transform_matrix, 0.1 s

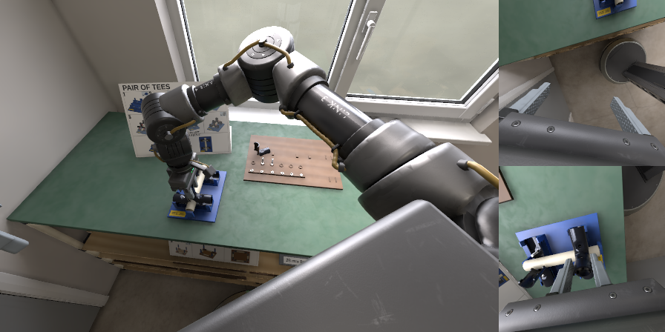R 507 -13 117, 0 1 -100, -85 53 0, 32. L 421 290 334, 0 0 -100, -87 -50 0, 110. Base. Camera 120 -32 654, 57 -27 -77, -43 -90 0
right matrix: -0.527 -0.850 0.001 0.507 -0.850 0.527 0.007 -0.013 -0.006 0.002 -1.000 0.117; gripper: 0.032
left matrix: 0.499 -0.866 0.003 0.421 -0.866 -0.499 -0.003 0.290 0.004 -0.001 -1.000 0.334; gripper: 0.110
base: 0.000 0.000 0.000

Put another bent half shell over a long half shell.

right matrix: -0.527 -0.850 0.001 0.507 -0.850 0.527 0.006 -0.012 -0.006 0.002 -1.000 0.115; gripper: 0.023
left matrix: 0.499 -0.866 0.003 0.420 -0.866 -0.499 -0.003 0.290 0.004 -0.001 -1.000 0.334
